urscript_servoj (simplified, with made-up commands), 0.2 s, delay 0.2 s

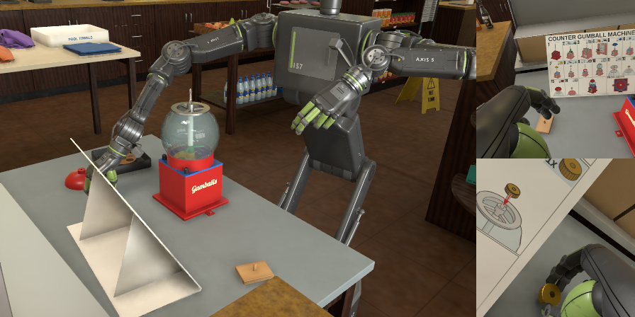R joints 74 36 -121 50 61 -26 69, 631 -382 28, 0 -1 -100, 95 -33 0, 21, tips 15 28 124, 23 64 125, 6 63 125, -10 41 58, -21 41 52. L joints 110 74 -108 142 64 -50 90, 380 146 341, -1 -51 -86, -100 0 1, 70, tips 15 -5 125, 24 -89 125, 6 -89 125, -10 -41 66, -21 -39 60. Torso joints 430. Base. Camera 1319 616 722, -73 -53 -43, -60 80 5
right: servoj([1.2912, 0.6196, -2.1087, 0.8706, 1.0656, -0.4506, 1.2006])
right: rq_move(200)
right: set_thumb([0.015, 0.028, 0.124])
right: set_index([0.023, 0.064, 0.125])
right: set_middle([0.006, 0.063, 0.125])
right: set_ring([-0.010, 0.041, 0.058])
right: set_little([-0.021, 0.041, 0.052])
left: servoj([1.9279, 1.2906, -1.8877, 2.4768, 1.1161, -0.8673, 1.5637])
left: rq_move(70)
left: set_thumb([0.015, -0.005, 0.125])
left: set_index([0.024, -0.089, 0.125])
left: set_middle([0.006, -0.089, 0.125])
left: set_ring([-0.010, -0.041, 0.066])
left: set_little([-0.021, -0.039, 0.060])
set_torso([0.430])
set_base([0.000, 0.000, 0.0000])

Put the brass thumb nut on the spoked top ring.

right: servoj([1.5123, 0.8679, -2.1039, 1.1999, 1.3266, -0.4326, 0.6341])
right: rq_move(240)
right: set_thumb([0.018, 0.058, 0.112])
right: set_index([0.022, 0.050, 0.121])
right: set_middle([0.006, 0.048, 0.119])
right: set_ring([-0.011, 0.042, 0.057])
right: set_little([-0.021, 0.041, 0.051])
left: servoj([1.9267, 1.2916, -1.8890, 2.4784, 1.1123, -0.8668, 1.5653])
left: rq_move(71)
left: set_index([0.023, -0.088, 0.125])
left: set_middle([0.006, -0.090, 0.125])
left: set_little([-0.022, -0.039, 0.060])
set_base([0.000, 0.000, -0.0001])
